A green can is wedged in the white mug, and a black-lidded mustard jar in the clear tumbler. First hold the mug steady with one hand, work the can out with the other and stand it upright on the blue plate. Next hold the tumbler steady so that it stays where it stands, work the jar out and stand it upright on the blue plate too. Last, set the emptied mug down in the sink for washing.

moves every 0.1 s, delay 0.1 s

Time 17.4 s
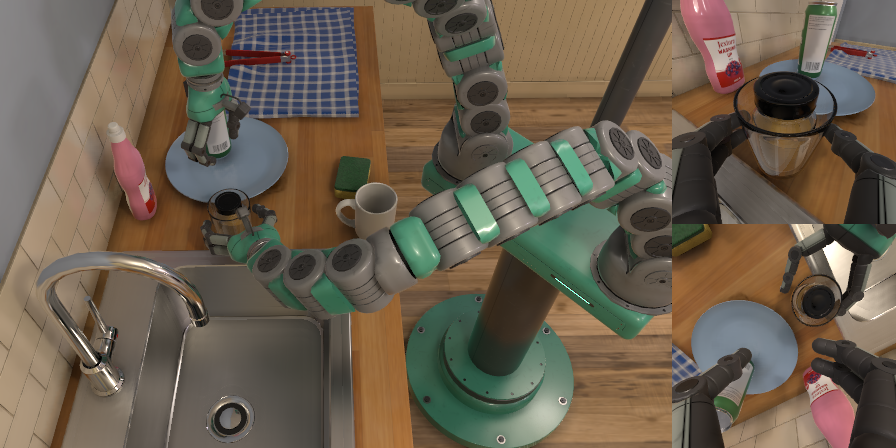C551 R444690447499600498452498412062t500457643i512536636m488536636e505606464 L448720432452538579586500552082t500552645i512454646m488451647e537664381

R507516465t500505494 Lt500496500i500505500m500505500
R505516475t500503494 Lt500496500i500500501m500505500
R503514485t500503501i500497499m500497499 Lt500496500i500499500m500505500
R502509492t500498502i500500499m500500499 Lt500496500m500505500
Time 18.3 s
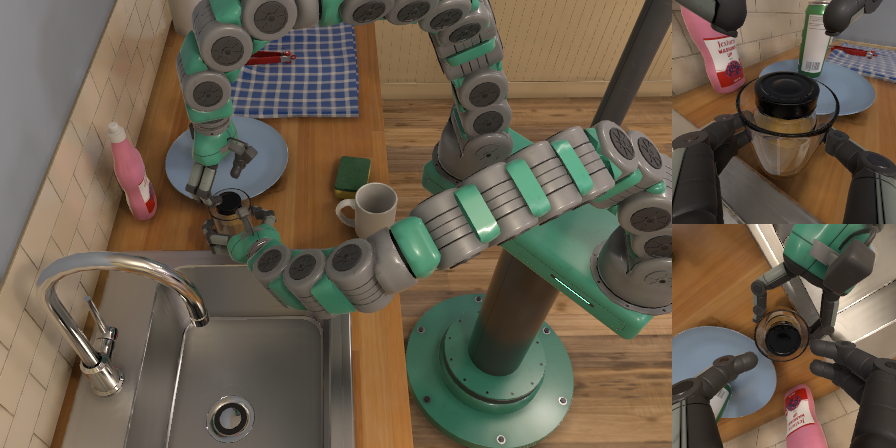C551 R447698433498600497452497412052t500465634i512534634m488534633e506611453 L448720432452538579585500552069t500545645i512458646m488459647e537664381

Lt500463491i500528495m500530494
hold
Li500528494
hold
R500502500
R500507500
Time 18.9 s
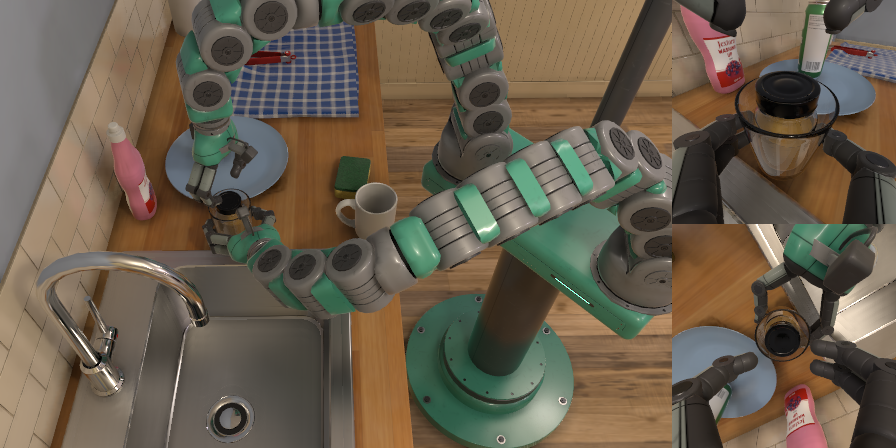C551 R447698433498600497452497412053t500465633i512534634m488534634e506611453 L448720432452538579585500552066t500543645i512459646m488459646e537664381

R501514499
R502519499
R502520500
R500516500500499500500
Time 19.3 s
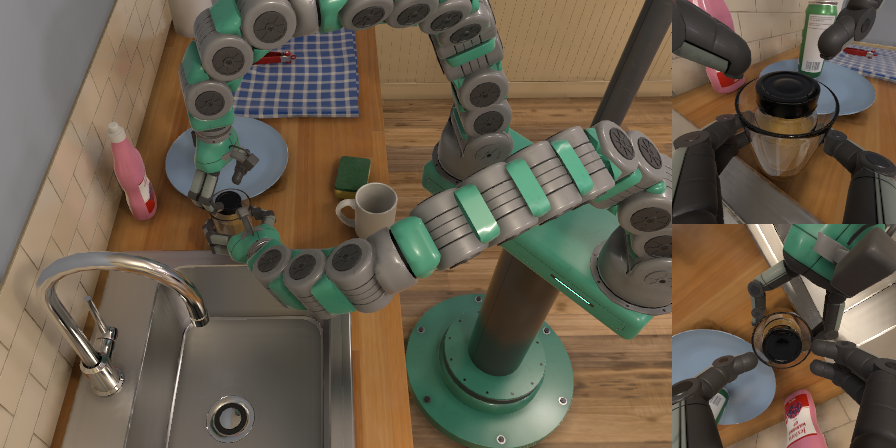C551 R447703432499600497452497412053t500465633i512534634m488534634e506613452 L448720432452538579585500552066t500543645i512459646m488459646e537664381

R499511500
R500507500
R501504500
hold
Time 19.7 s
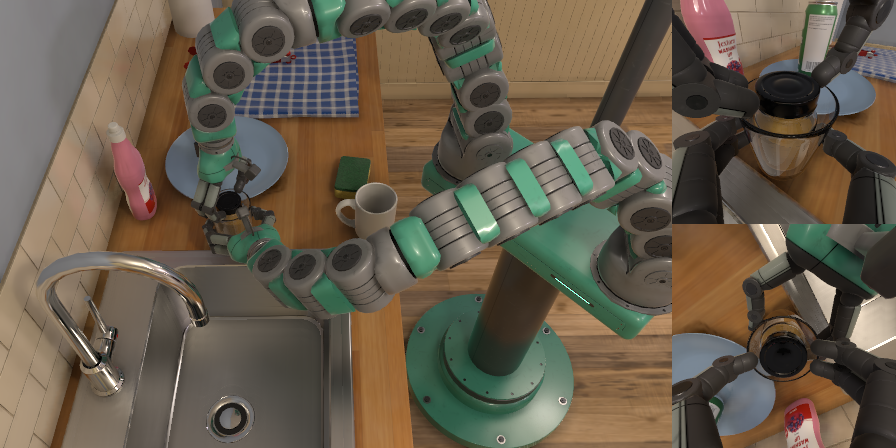C551 R447708433499600497453497412052t500465633i512534634m488534634e505615451 L448720431452538579585500552066t500543645i512459646m488459646e537664381

Rt500499501
hold
Rt500498501
Rt500504498i500495497m500495497
R500501500t500505497
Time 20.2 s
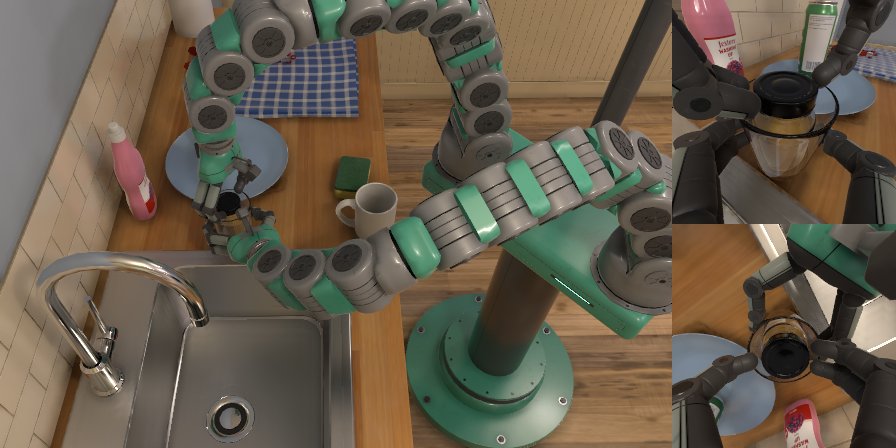C551 R447708432499600498453497412052t500465632i512534634m488534633e505615451 L448720431452538579585500552066t500543645i512459646m488459646e537664381

hold
Rt500498501i500497499m500502500
Rt500504500i500496499m500496499
Rt500514497i500491497m500490497
Rt500522492i500486495m500484494
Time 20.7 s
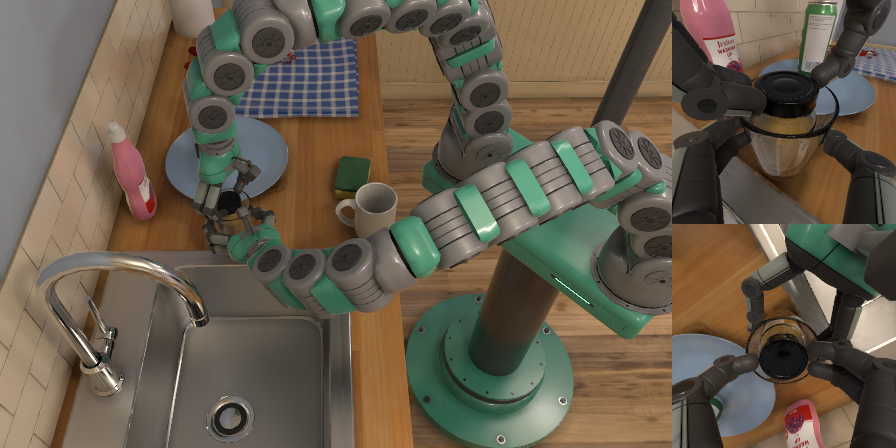C551 R447709433499600497453497412046t500467631i512529631m488531631e505615451 L448720432452538579586500552066t500543645i512459646m488459646e537664381

Rt500519492
R500500500t500521489i500482493m500481493
hold
hold
hold
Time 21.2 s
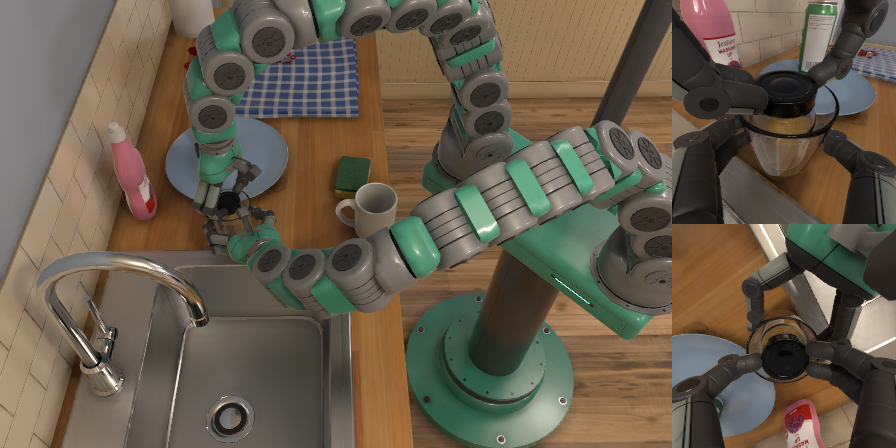C551 R447708432498600497453497412042t500470631i512529631m488529631e505615451 L448720432452538579585500552066t500543645i512459646m488459646e537664381

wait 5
R500499500
R500498500
R500497500
R500494500
R500491500
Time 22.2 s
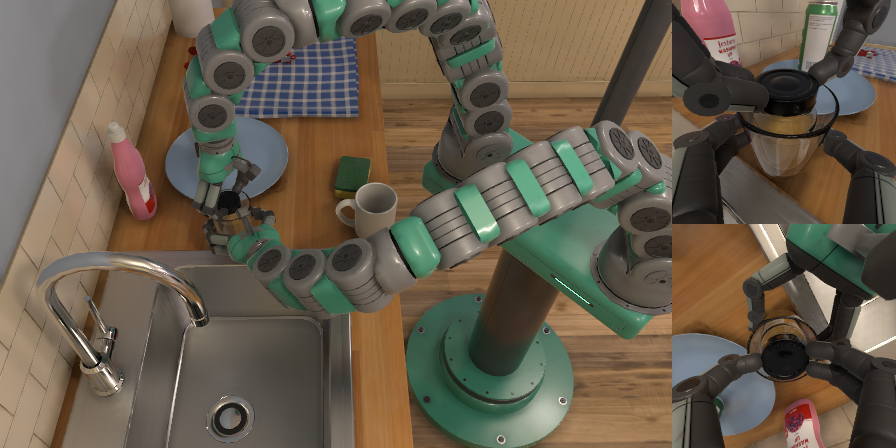C551 R448708432499600497453497412042t500470631i512529631m488529631e505615451 L448720431452538579585500552066t500543645i512459646m488459646e537664381

R500484500
R500477500
R499470499
R500466500
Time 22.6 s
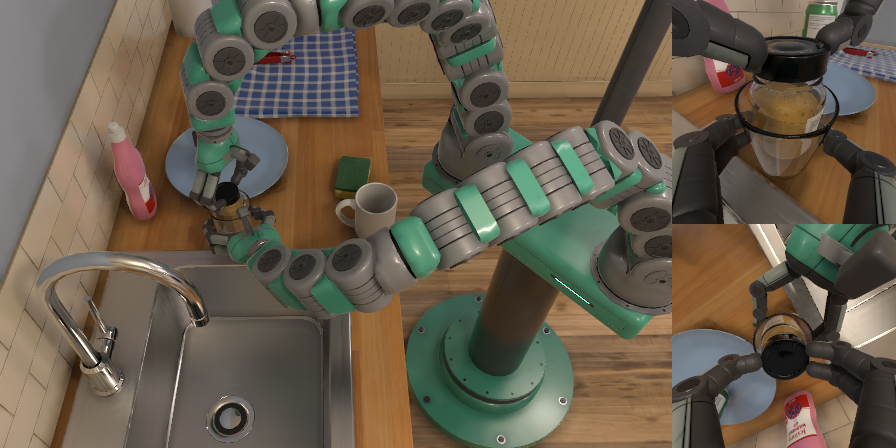C551 R448700432498600497453497412042t500470631i512529631m488529631e506613453 L448720432452538579585500552066t500543645i512459646m488459646e537664381

R500464501
R499464500
R500472500
R500480500
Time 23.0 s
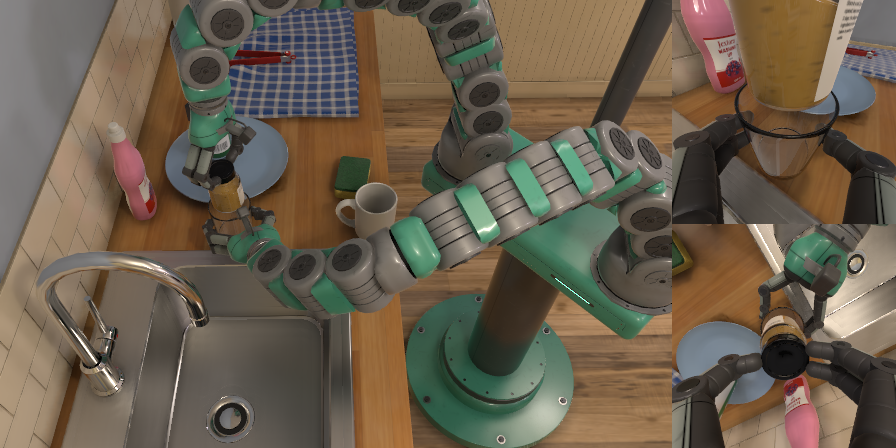C551 R448686433498600497453497412042t500470631i512529631m488529631e507607456 L448720432452538579585500552066t500543645i512459646m488459646e537664381

R500489500
hold
hold
hold
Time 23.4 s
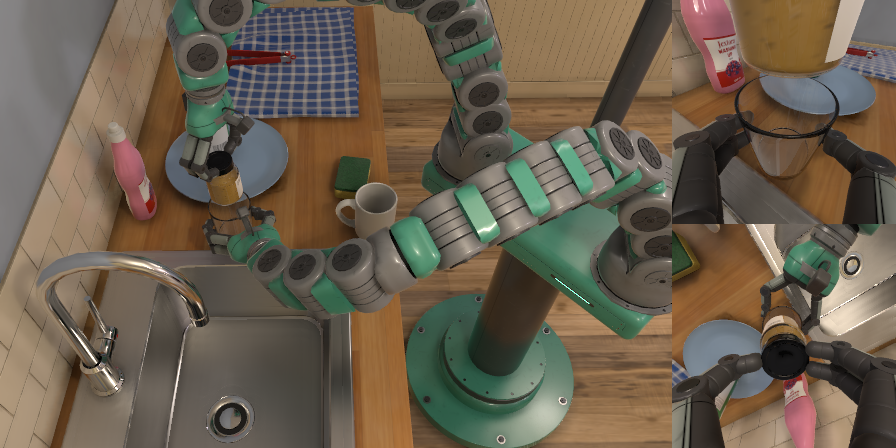C551 R448682433499600497453497412042t500470631i512529631m488529631e507605457 L448720432452538579585500552066t500543645i512459646m488459646e537664381

R500499504 Lt500473494i500522496m500523496
R500499509 Lt500491499i500507499m500508499
R499498518 Lt500501500i500499500m500499500
R498499527e503498511 Lt500501500i500499500m500499500
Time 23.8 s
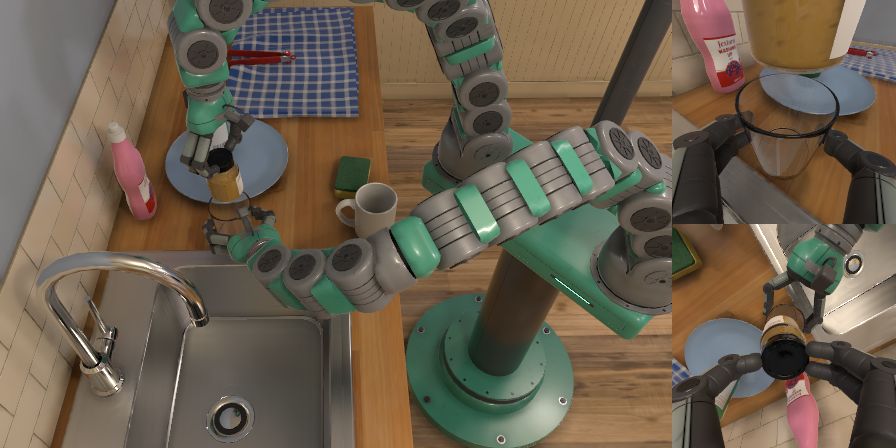C551 R448682435499600497453497412042t500470631i512529631m488529631e507605458 L448720432452538579585500552068t500544645i512459646m488459646e537664381

R498502537 Lt500501500i500498500m500498500
R498507543 Lt500501500i500498500m500498500
R499513544 L500498500t500504500i500494500m500494500
R498521544 L500495499t500511500i500490500m500490500
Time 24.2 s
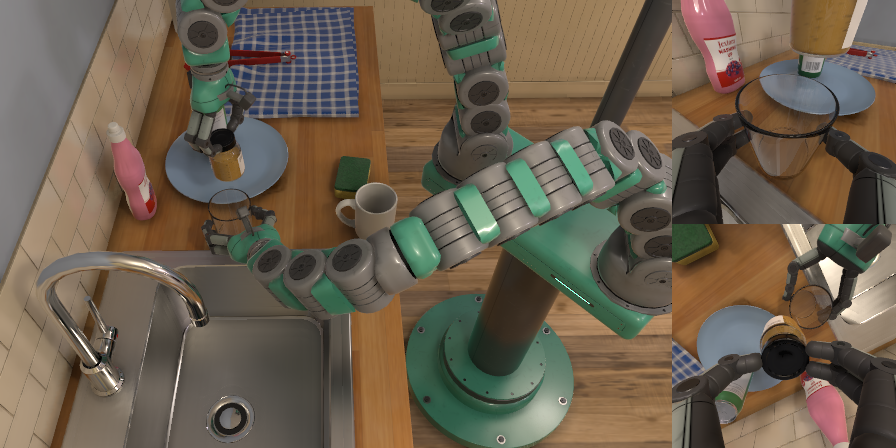C551 R447684451499600497453497412042t500470631i512529631m488529631e509604464 L448720431452538579585500552073t500546645i512456646m488456646e537664381

R497527541 L501487499t500515500i500486500m500485500
R499532538 L502479498i500487500m500487500
R499531529t500521488i500483494m500481492 L504468498
R500530523 L507462497499499499500t500502500
